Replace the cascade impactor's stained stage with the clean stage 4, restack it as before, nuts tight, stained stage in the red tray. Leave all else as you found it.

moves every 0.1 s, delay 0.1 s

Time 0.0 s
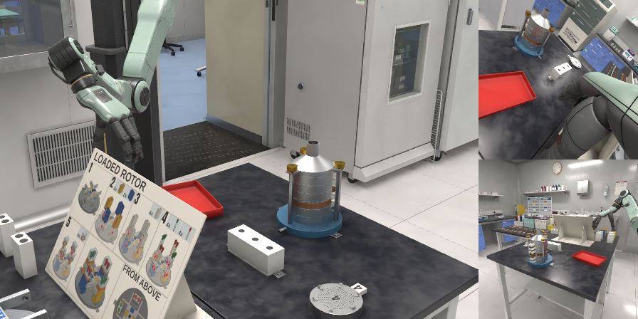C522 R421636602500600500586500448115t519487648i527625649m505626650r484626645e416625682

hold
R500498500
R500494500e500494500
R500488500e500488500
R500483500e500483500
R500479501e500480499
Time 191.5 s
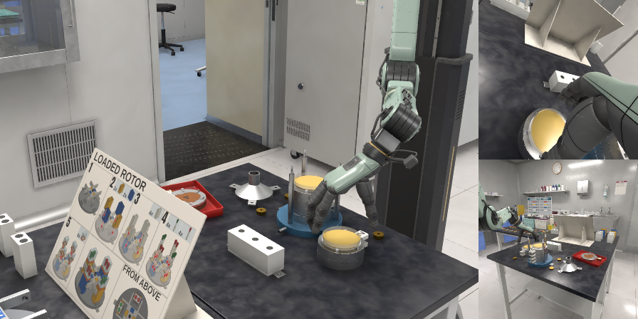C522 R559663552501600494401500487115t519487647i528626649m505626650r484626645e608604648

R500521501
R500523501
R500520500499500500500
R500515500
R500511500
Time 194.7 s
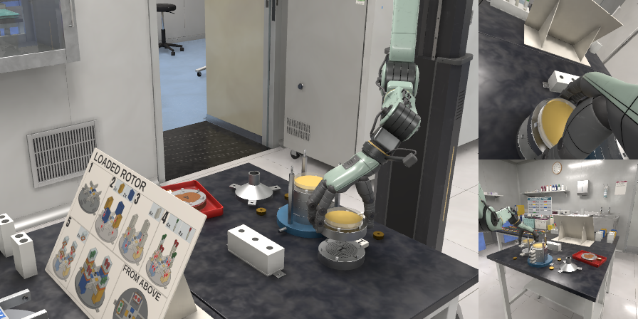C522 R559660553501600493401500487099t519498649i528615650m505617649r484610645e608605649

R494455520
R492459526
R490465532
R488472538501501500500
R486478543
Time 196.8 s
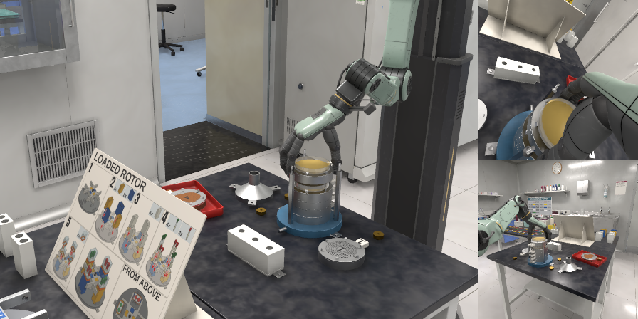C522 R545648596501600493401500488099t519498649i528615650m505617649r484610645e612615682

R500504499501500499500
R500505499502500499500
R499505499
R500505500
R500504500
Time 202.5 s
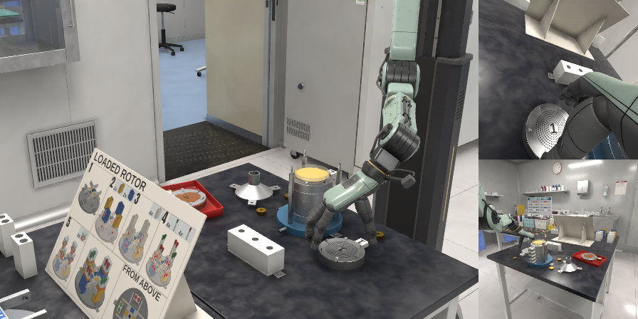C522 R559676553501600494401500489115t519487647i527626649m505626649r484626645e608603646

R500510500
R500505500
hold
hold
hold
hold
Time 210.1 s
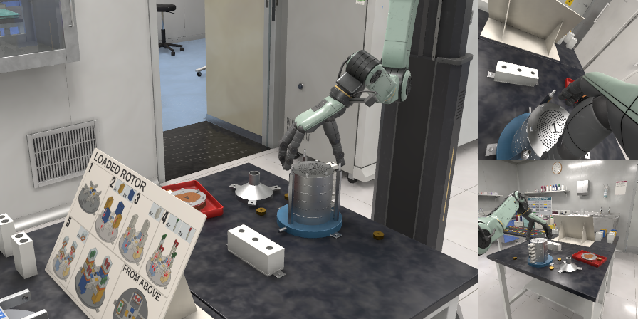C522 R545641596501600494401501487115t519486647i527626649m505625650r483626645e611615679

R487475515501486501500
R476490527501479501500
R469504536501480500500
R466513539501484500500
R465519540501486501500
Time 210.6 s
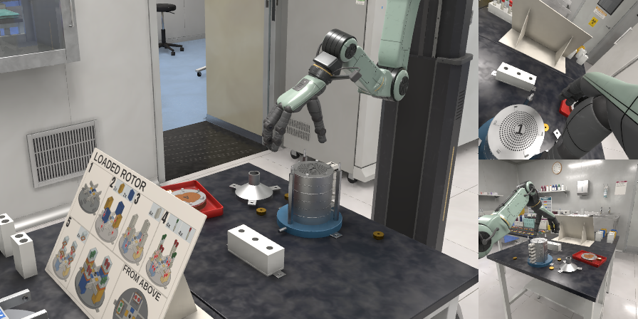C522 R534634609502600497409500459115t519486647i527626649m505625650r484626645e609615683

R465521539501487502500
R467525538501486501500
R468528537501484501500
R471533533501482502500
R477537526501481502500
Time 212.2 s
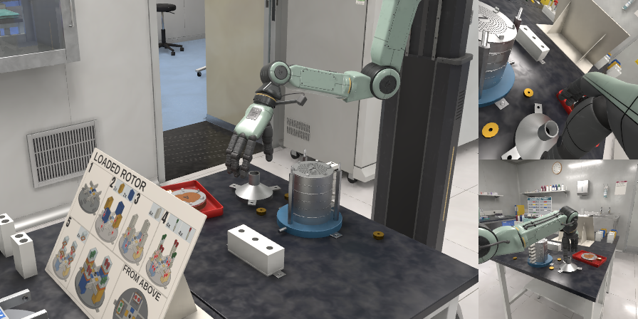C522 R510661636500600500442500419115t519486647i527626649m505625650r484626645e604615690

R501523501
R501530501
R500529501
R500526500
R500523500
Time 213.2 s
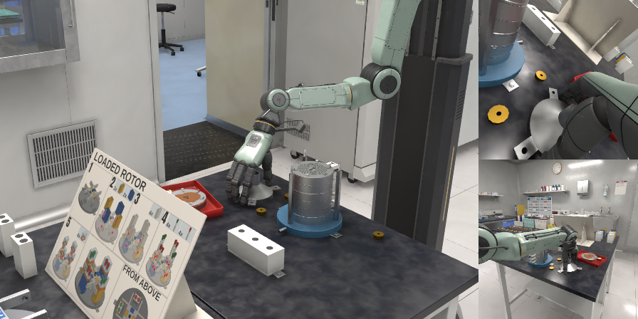C522 R510681636500600500442500419115t519486647i527626649m505625650r484626645e604615691

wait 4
Rt500506501i500495501m500498500r500499500
Rt500509501i500492501m500495500r500495500
Rt500509501i500490501m500492500r500492500
Rt500506500i500494500m500490500r500490500
Rt500501500i500501500m500494500r500495500
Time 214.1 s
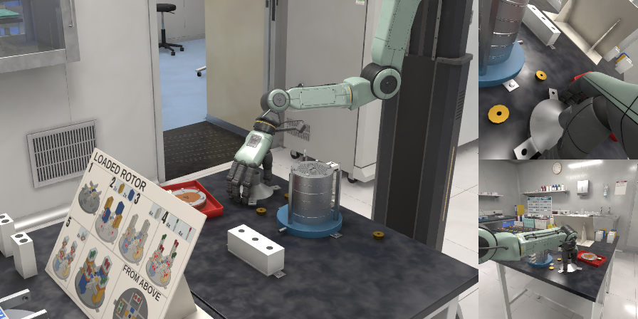C522 R510681636500600500442500419103t519495648i527617650m505619650r484619645e605615691

Rt500503500i500500501m500499500r500495500
R500499500t500512502i500494501m500498501r500495500
Rt500522502i500487501m500495500
Rt501530501i499483501m500491500
Rm500490500
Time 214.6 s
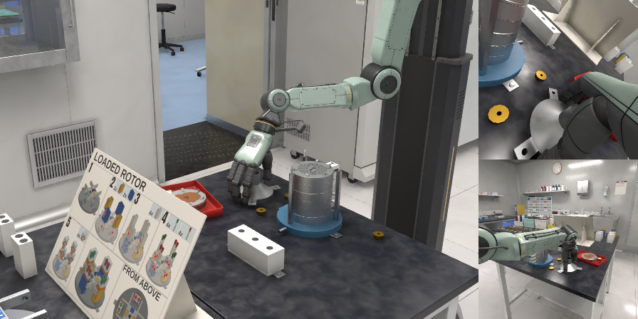C522 R510681636500600500442500419099t519498649i527616650m505617650r484611645e605615691

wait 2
Ri500483502
R500496500
R500491500
R500483500500501500500
R500475500500503500500
R500465500500506500500
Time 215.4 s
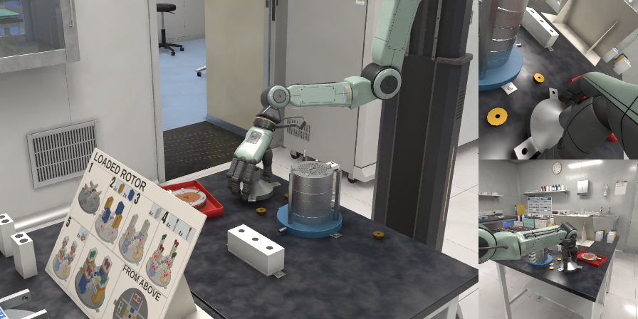C522 R510677636500600500441500419099t520498649i528616650m505617650r484611645e605615691

R501457499500509500500
R503453497500511500500
R505452495500512499500
R509453490500512499500
R513455484500513500500
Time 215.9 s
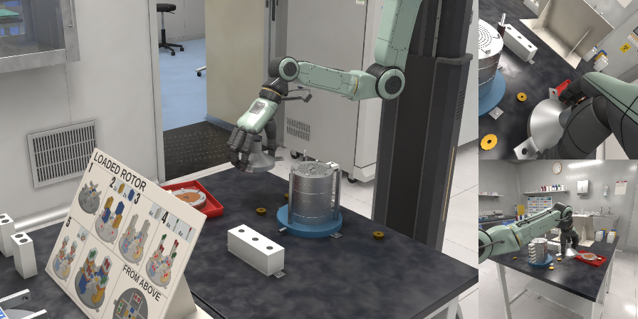C522 R511654635500600499428499431099t520498649i528616650m505617650r484611645e608616691

R519460478501514500500
R523465473501514499500
R527472469500513499500
R529479466500512499500
R531484464500510499500
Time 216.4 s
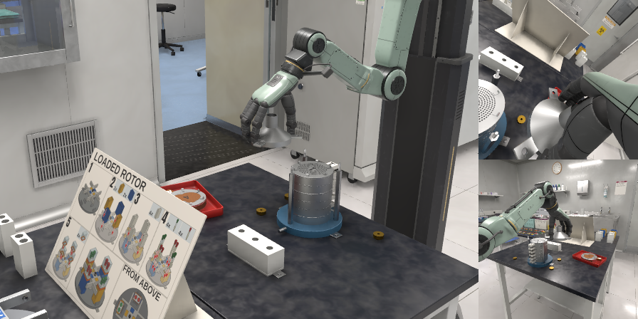C522 R522634622500600500412500452099t520498649i528616650m505617650r484611645e608616687

R532488463500509500500
R532493463500509500500
R532496463500510499500
R526504470500512499500
R519513478500514499500t500528500i499483501m501490500
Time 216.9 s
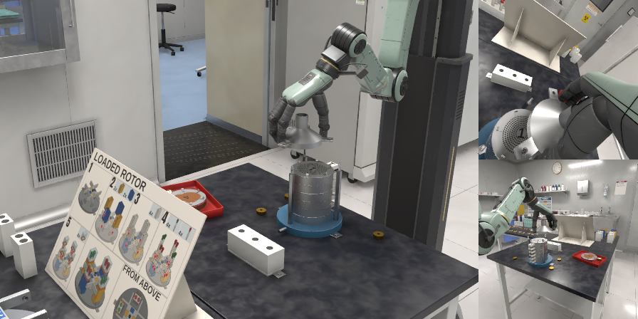C522 R540628602500600500405500470099t520498649i528616650m505617650r484611645e608614678

R510519488500509499500
R503520497
R501514501
R500505501499500500500
hold
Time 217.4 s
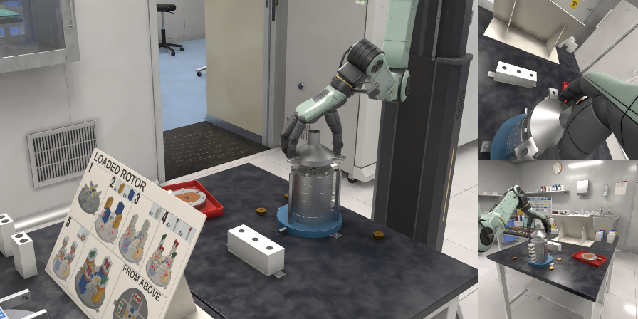C522 R545637596500600500401501483099t519498649i528616650m505617650r484611645e609614676

hold
hold
R500501500
R500503500
R501505499501500500500
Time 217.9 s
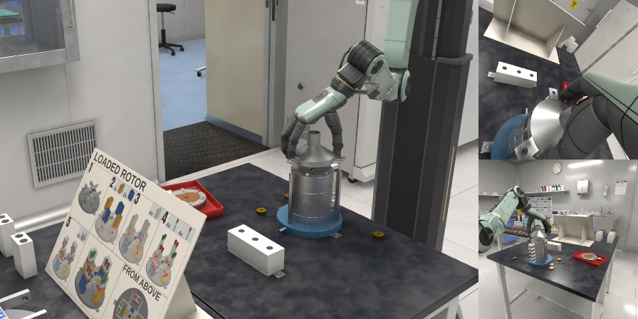C522 R545637596500600500401500484099t519498648i528616650m505617650r484611645e609614676

R501505499
R500505500
R500506500
R500507501
R500507501
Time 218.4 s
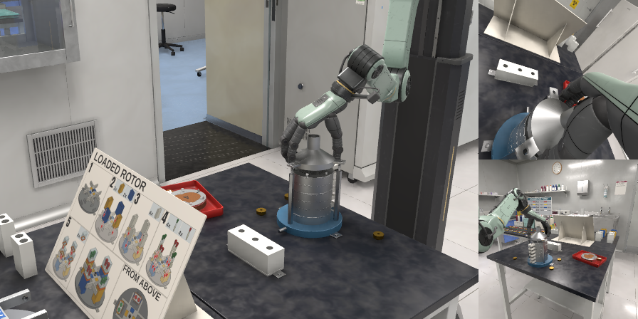C522 R545640596500600500401500484099t519498648i528616650m505617650r484611645e610614677

R500508500
R500506499
R501504500
R501502500
Rt501527501i499482502
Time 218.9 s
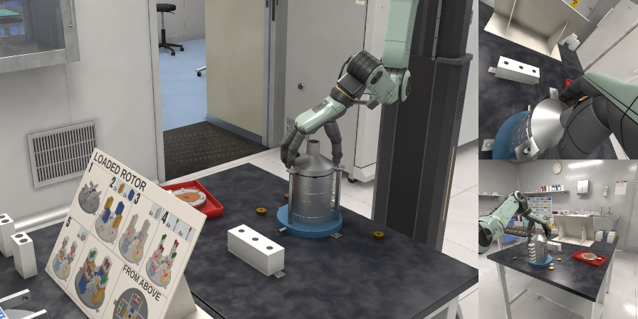C522 R545643596500600501401500484099t519498648i528616649m505617650r484611645e610615678

R500501500
hold
Rt501520501i499486501m500492500
Rt500507501i500496501m500497500
Rt500499500i500501500m500501500
Rr500501500
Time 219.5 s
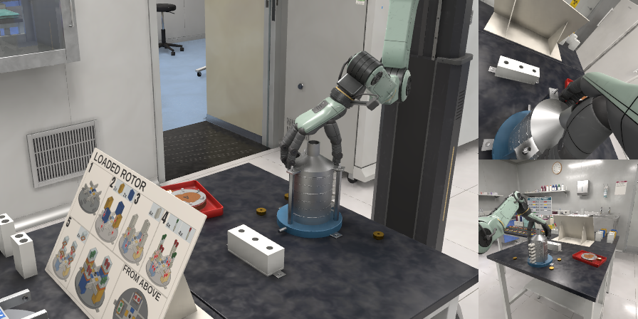C522 R545643596500600501401500484102t519497648i528617650m505618649r484611645e610615678

Ri500501500m500501500r500502500
Rt500500501i500501500m500501500
Rt500498500i500503500m500503500r500504500
Rt500493499i500505500m500506500r500509500
Rt501491499i500505500m500506501r500513500
Ri500503499m500504500r500509500
hold
Rr500501500
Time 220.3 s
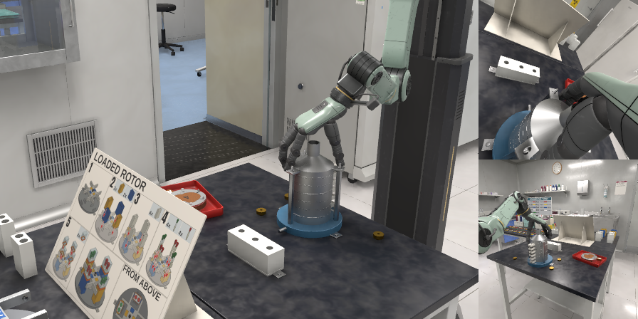C522 R545643596500600500401500484115t519487647i528624649m505626650r483625646e610615678

hold
Ri500505498
Ri500506498
Ri500507498
Ri500505498
Ri500501499
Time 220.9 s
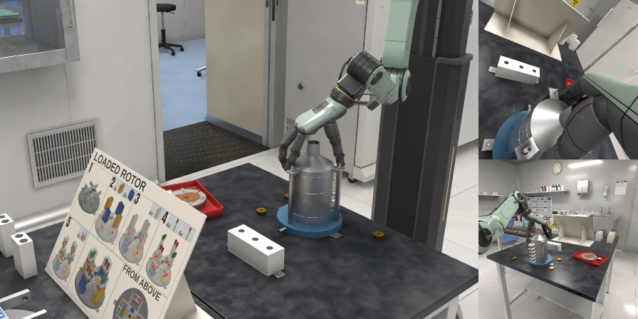C522 R545643596500600500401500484115t520487647i528626649m505626650r483626646e610615678

Ri500499500
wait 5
R500498500
R500488500
R500476500
R500465500
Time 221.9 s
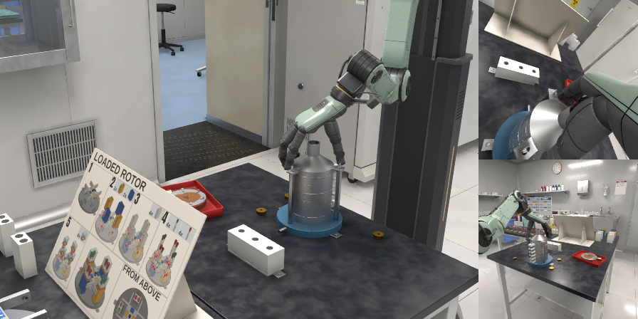C522 R545641596500600500401500484115t520486647i528625649m505626650r483626646e610615677

R500459501
R499464502500500500500
R498474503
R499487502
hold
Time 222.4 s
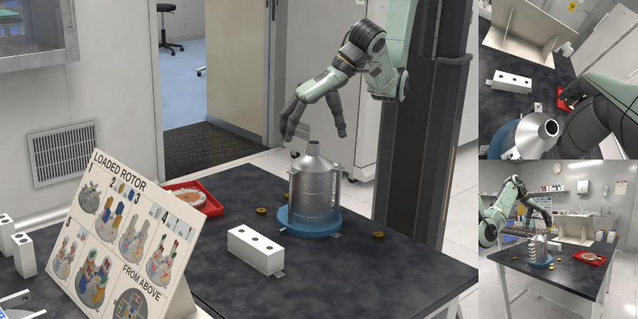C522 R545623597500600500401500484115t520486647i528625649m505626650r483626646e607613671

R500500500
hold
hold
B497500500
B487500500
B473500500
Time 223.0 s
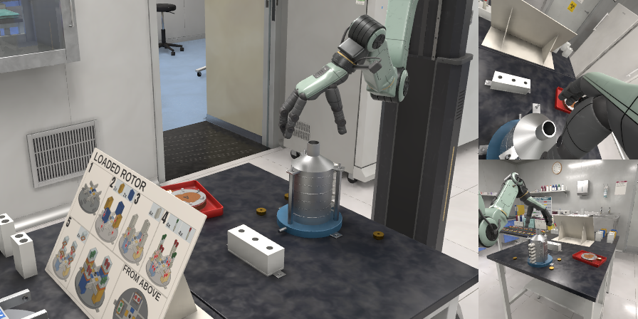C522 R545622597500600500401500484115t520486647i528625649m505626650r483626646e606613670

B463500501
B460500501
B466500501
B478500500
hold
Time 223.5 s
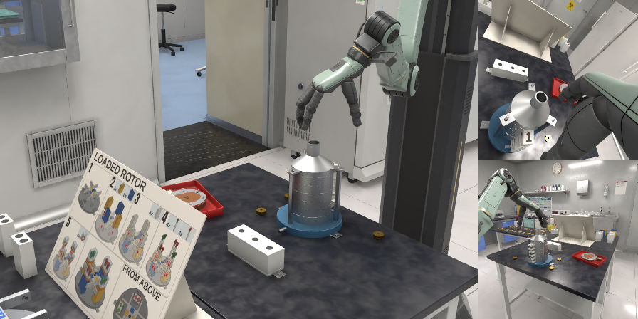C522 R558621612500600500401500484115t520486647i528625649m505626650r483626646e618613684

hold
hold
hold
hold
hold
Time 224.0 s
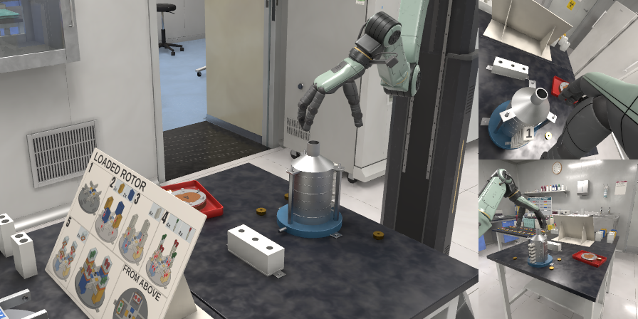C522 R558622612500600500401500484115t520486647i528625649m505626650r483626646e619613685

hold
hold
hold
hold
hold
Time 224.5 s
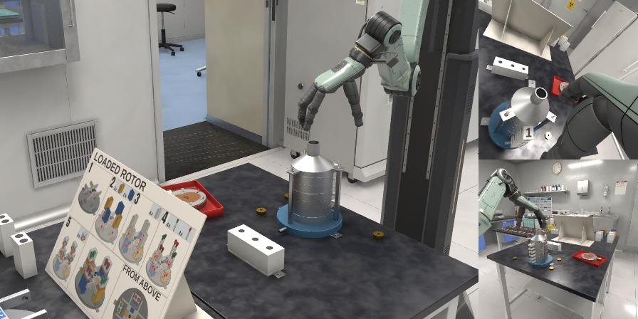C522 R558622612500600500401500484115t520486647i528625649m505626650r483626646e619613686

Rm500498500
Ri498500500m500482500r500491501
Ri495500500m501445482r500455495
Ri493500500m502437458r502427464
Rm503454445r503439442
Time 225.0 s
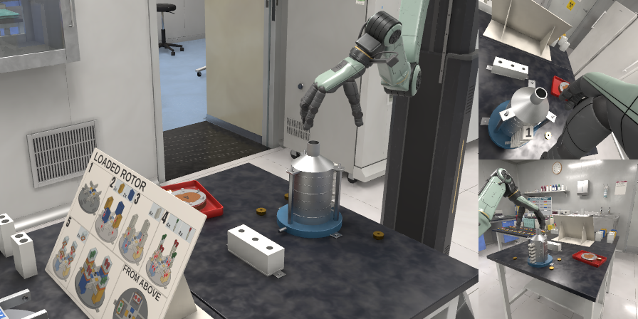C522 R558622612500600500401500484107t520486647i525626649m505598646r483608646e619613686

Ri497499500m502482461r503473449
Rm501495483r501495475
Rm500499495r501499491
Rr500501494
R497505502500499500500t500509501i500496501
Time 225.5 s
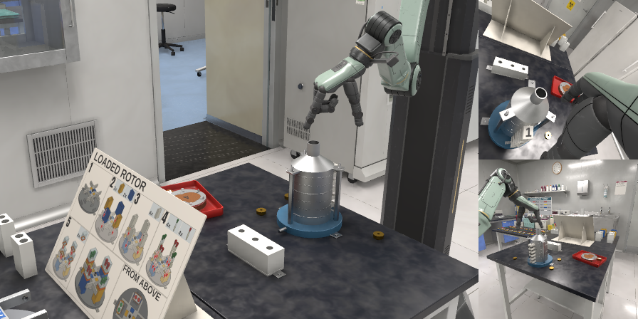C522 R558622612500600500401500484083t520487647i520625648m508552590r487547584e619613686

R493514506500498500500t500512501i500493501
R486526511500496500500t500513501i500491501
R480536515500495500500t500511500i500493499
R476544518500494500500t500510500i500497498
R475548519499494501500t499511500i500498498
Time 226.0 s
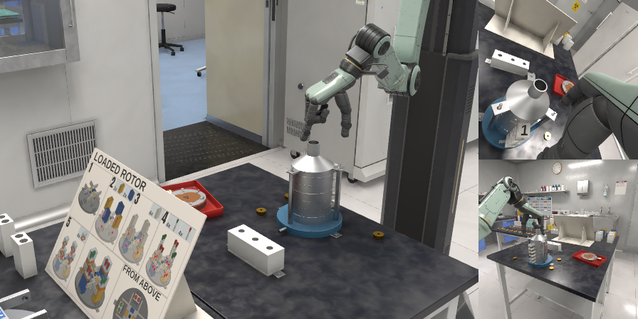C522 R552633617501600501402501478061t520502649i520611652m508552589r487548580e621614692

R475549519499494501500t500511500i500496499
R475550519499494501500t500511500i500493500
R477550517499494501500t500510500i500491500
R480548515499493501500t500509500i500490500
R485540512500494501500t500508500i500489500
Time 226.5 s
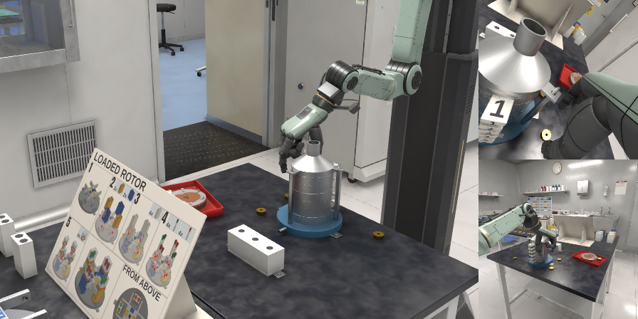C522 R539660626501600500406501467039t520519649i520602650m508552589r487548580e624616702

R491530507500495501500t500501500i500489500
R496518503499496501500t500501500i500494500
R499507501499498501500t500502500i500495500
R500501500t500501500
Rt501509498i501489498m500500498r500500497
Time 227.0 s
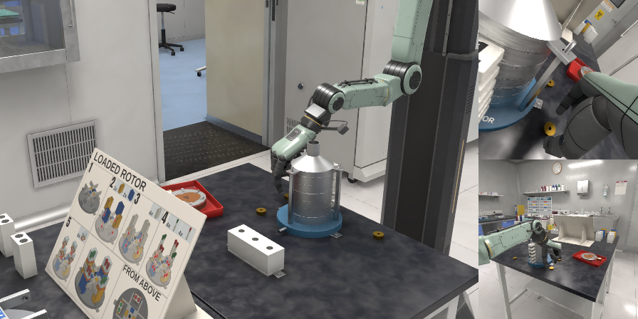C522 R534674630501600500409501458027t520525649i520589650m508552589r487548580e624616704

Rt500501500i500498500m500500501r500500499
R500503500t500506499i500494499m500500499r500500499
R499509501t499497501i499503501m500500501r500500502
R499512502r500500501
R500511501r500500501
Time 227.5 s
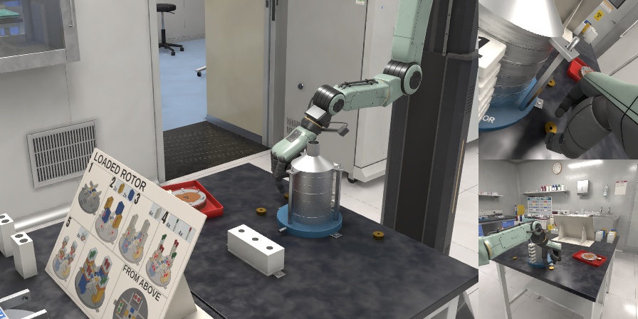C522 R534676630500600500409500458018t520530648i520582649m508552588r487548579e624616704

R500509500
R500508500t500499500
R500506500
hold
hold
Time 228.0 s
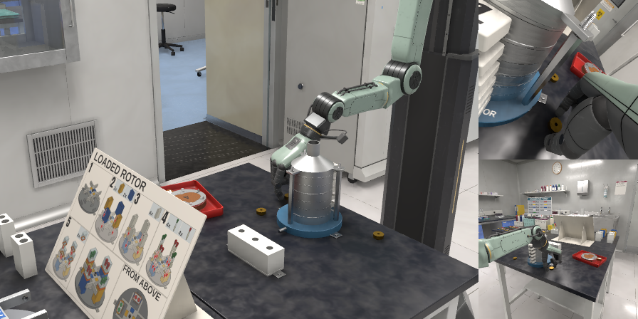C522 R534681630500600500409500458023t519527649i520585650m508552589r487548580e624616704

hold
Rt500504500i500496500
R499499500t500505500i500494500
Rt500505500i500494500
Rt500504500i501494500
Rt500504500i501494500
Rt500504500i501494500
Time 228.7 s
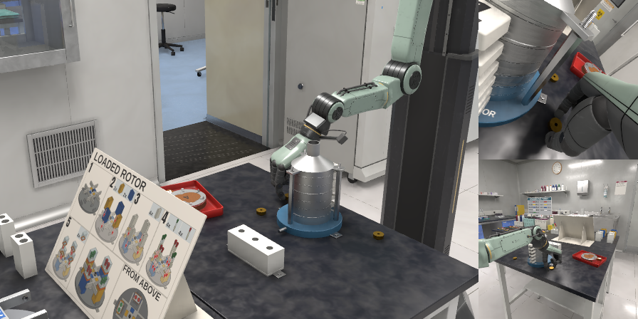C522 R534681630500600500409500458014t519532649i520579650m508552589r487548580e624616704

Rt500504500i500494500
Rt500502499i500496499
Rt501506498i501493497m500500498r500500498
Rt501511497i502489496m500500496r500500496
Rt501512497
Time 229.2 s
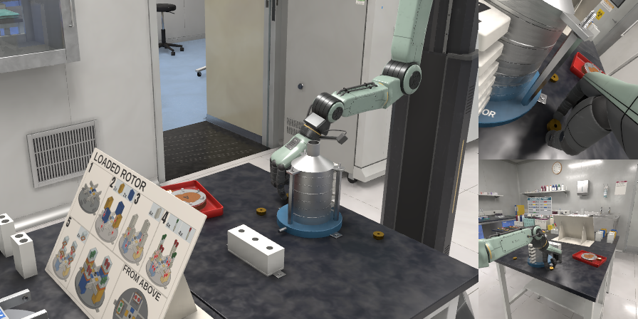C522 R534681630500600500409500458010t519534649i521574650m508552589r487548579e624616704

Rm500500496r500500496
Rm500500496r500500497
Rm500500496r500500497
Rm500500496r500501497
hold
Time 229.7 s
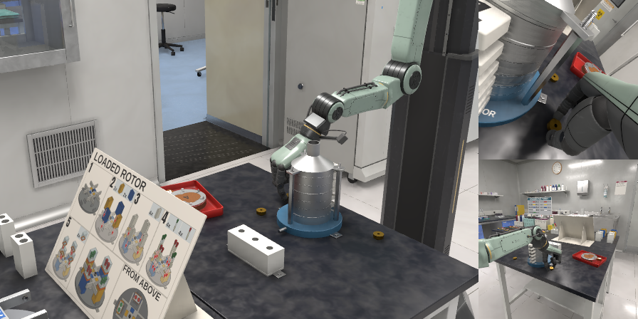C522 R534681630500600500409500458009t519535648i521574650m508552582r487548573e624616704

Rm500500496r500501497
hold
R500497500m500501497r500501497
R500493500
R500486500
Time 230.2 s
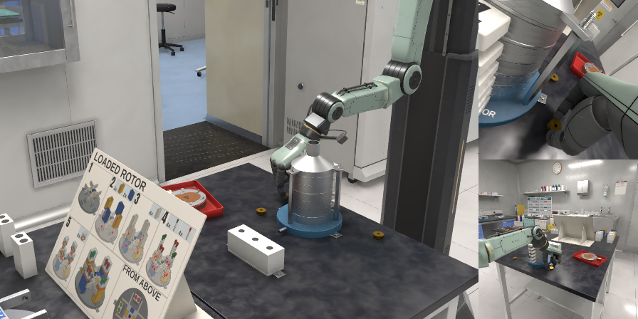C522 R534680630500600500409500458009t519535648i521574650m508553577r487550569e624616704

R500479500500501500500r500501499
R500469500500502500500
R500459500500504500500
R501453499501505500500
R501451497501505500500
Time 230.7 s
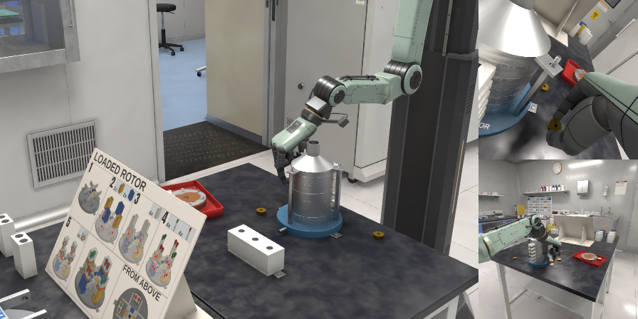C522 R534666630499600499408499462010t519535648i521574650m508553576r487551567e624616704

R502450495500505499500
R503451493500505499500
R506454487501506499500
R510457479501508499500
R514468472501509500500
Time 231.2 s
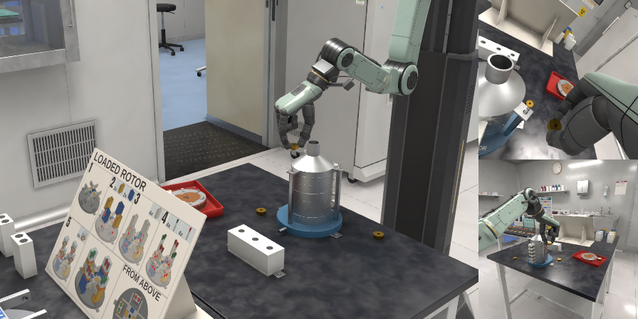C522 R536639627499600500404499471010t519535648i521574650m508553576r487551567e619615697

R517483466501508500500
R514499472500505499500
R507512487500502499500
R502515498
R499508501
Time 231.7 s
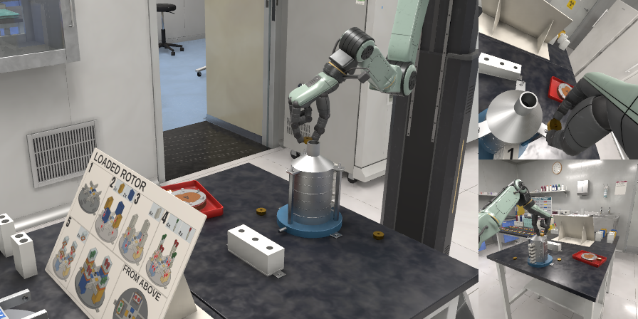C522 R542633614500600501401500483010t519535648i521574650m508553576r487551567e616612687

hold
hold
hold
hold
hold
